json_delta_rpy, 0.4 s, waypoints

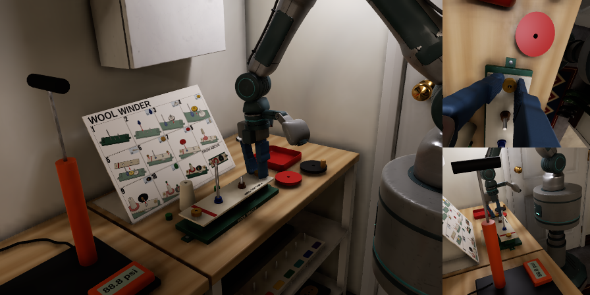R 460 138 61, -11 2 -99, -99 8 11, 24. Base. Camera -129 870 517, 66 -65 -37, -71 -70 -6

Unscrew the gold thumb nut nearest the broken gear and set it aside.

{"arm": {"position": {"x": 5.5, "y": -11.4, "z": 0.0}, "rotation": {"roll": -0.7, "pitch": 0.1, "yaw": 56.2}, "grip": 0.10}, "base": {"forward": 1.1, "left": 0.0, "turn_left": 0.0}}
